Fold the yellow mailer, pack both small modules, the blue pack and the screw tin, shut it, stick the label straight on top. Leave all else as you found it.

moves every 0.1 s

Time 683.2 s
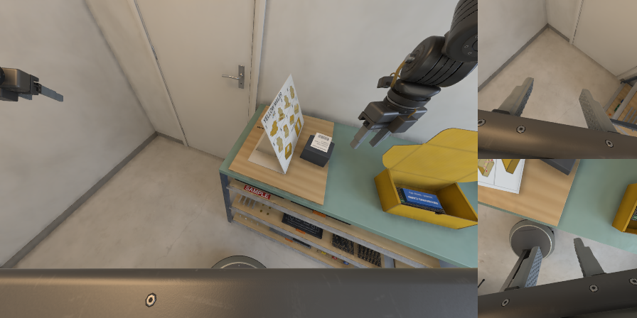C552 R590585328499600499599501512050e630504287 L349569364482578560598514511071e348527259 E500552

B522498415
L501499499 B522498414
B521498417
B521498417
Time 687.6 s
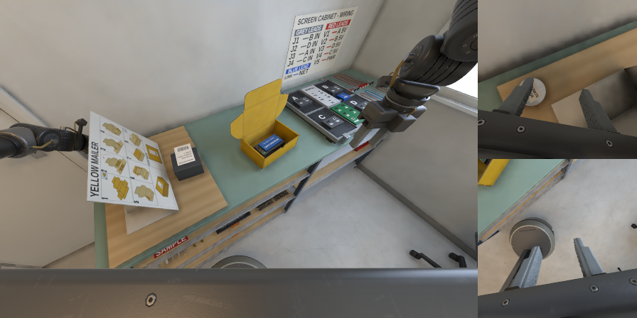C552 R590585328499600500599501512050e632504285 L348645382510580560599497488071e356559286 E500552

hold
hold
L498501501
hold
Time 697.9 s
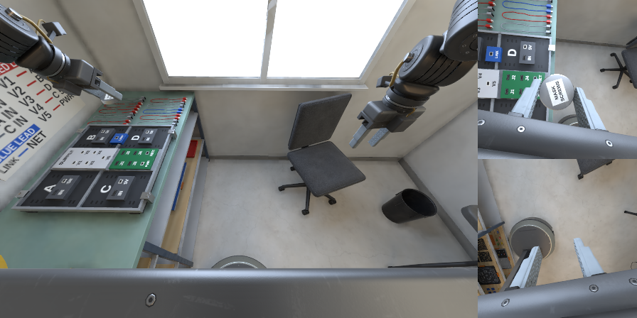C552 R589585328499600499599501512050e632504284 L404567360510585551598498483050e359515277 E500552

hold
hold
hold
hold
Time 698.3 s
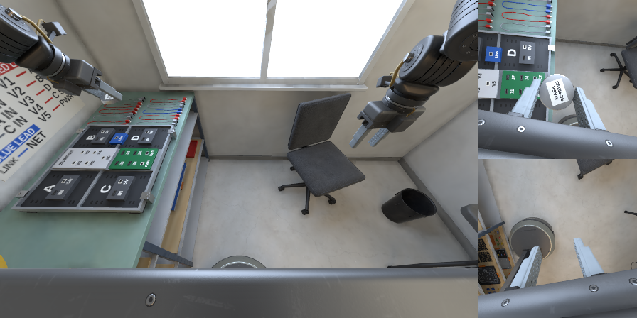C552 R589585328499600500599501512050e632504285 L404567360510585551598499483050e359515278 E500552

hold
hold
B500500503
B501500508
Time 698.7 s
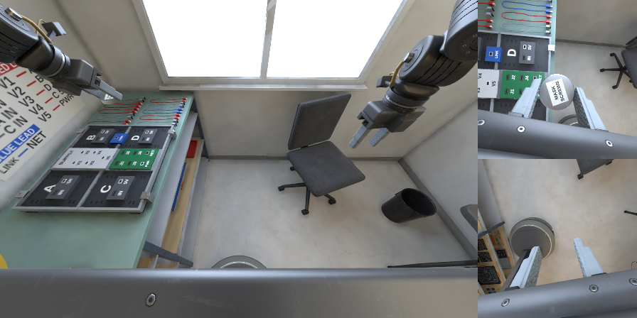C552 R589585328499600500599501512050e632504285 L404566360510585552598499483050e359515278 E500552

B501500516
B501500523
L498500499 B501500529
R498499500 B502500534
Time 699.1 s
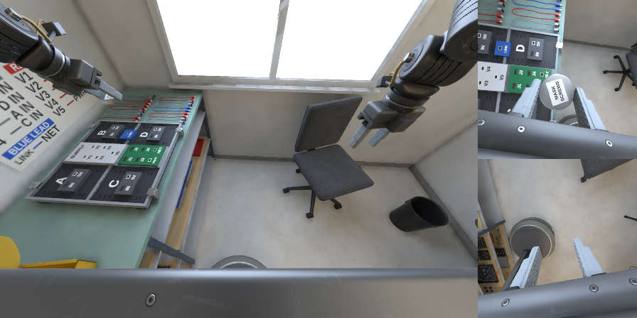C552 R589585328499600500599501512050e632504285 L404567360510585551598499483050e359515278 E500552

B502500541
B503500547
L499500500 B503500553
R499500500 B503500558
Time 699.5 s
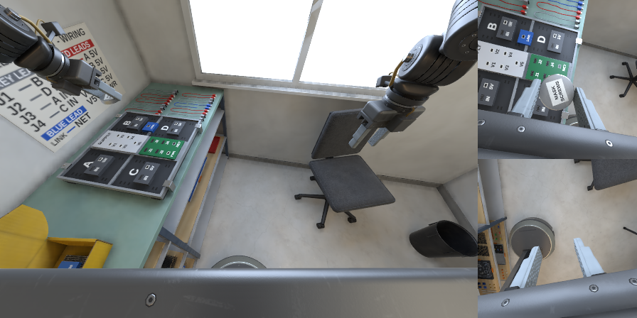C552 R589585328499600500599501512050e630504288 L404566360510585551598499483050e358515275 E500552

B503500562
B504500566
L499500499 B504500571
R500500500 B504500575
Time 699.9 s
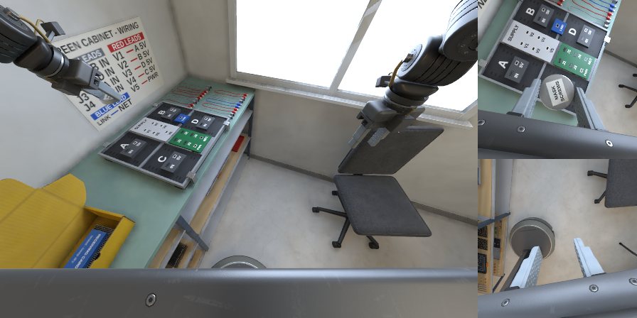C552 R589585328499600500599501512050e631504285 L403566360510585551598499483050e359515277 E500552

B504500577
B505500581
B505500584
B505500585
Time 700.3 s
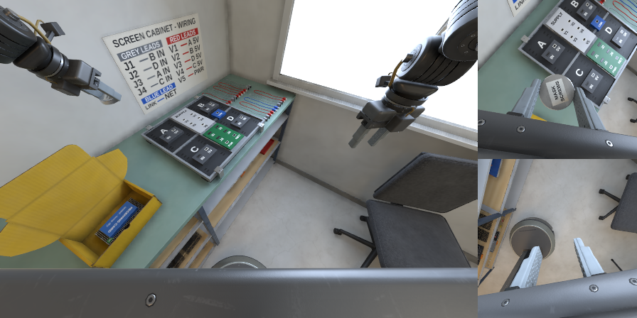C552 R589585328499600499599501512050e631504285 L403567360510585551598498483050e359515277 E500552

B505500587
B505500587
R500500500 L500499498 B505500588
B505500588
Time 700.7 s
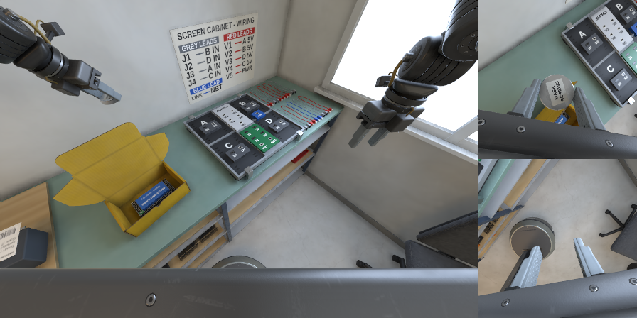C552 R589585328499600499599501512050e631504285 L403567360510585551598498483050e359515277 E500552

L500499499 B505500588
B505500587
B505500584
B505500581
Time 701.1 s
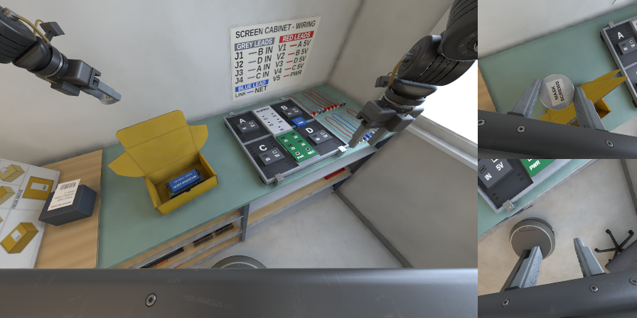C552 R589585329499600499599501512050e632504285 L403567360511585551598498483050e359515277 E500552

B504500580
B504500578
B504500572
R500499499 B504500568
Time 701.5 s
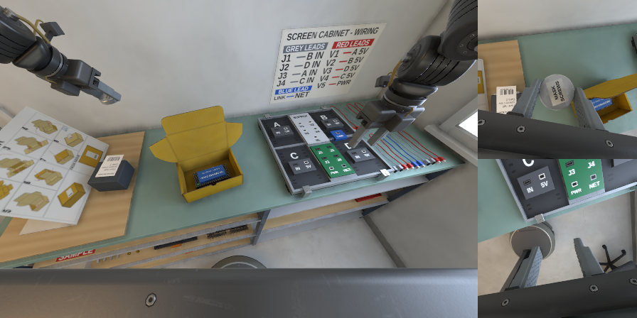C552 R589585329499600499599501512050e632504285 L403567360511585552598498483050e359515277 E500552

L501500500 B504500564
B504500558
R501500499 B503500553
L501499500 B503500549
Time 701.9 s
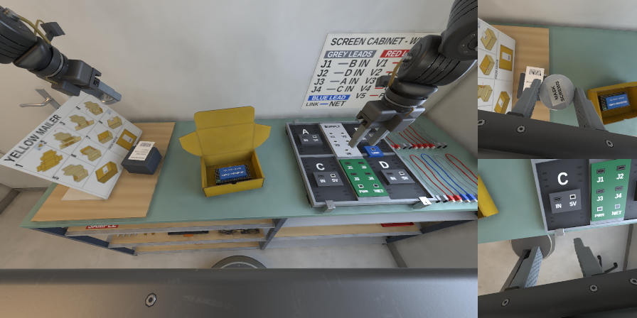C552 R589585328499600499599501512050e630504288 L403567360511585551598498483050e358515274 E500552

B503500543
B502500537
R501500500 L501500501 B502500530
B502500523
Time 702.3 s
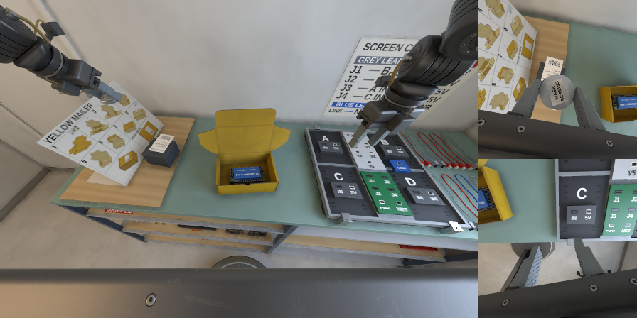C552 R589585328499600499599501512050e632504285 L404567360511585551598498483050e359515277 E500552

R502500499 B501500516
L502499500 B500500511
hold
hold
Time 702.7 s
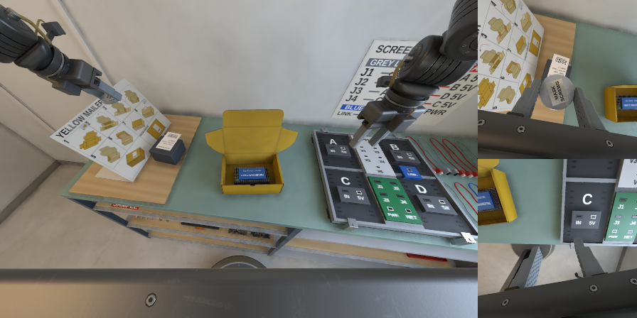C552 R589585328499600499599501512050e632504285 L404566360510585551598498483050e359515278 E500552

L501500500
hold
hold
hold
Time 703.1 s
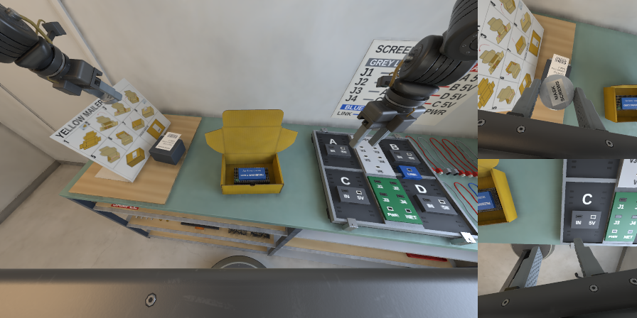C552 R589585328499600500599501512050e632504285 L404567360510585551598499483050e359515278 E500552

hold
L523513497500502500500
L547526495500504500500
L562534494500505500500
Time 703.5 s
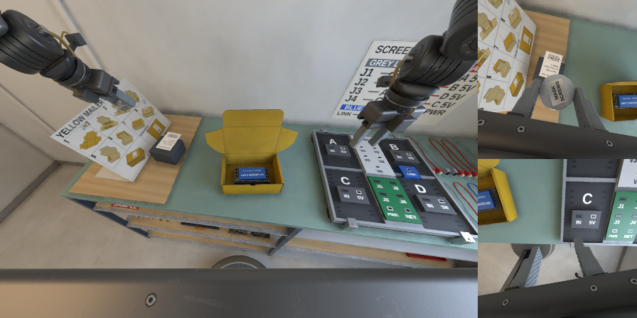C552 R589585328499600500599501512050e632504285 L416573359512585551598499480050e362515282 E500552

L563534494500505500500e524499533
L562534494500505500500e529499536
L561535493500506499500e534501538
L561534492500506499500e537504539
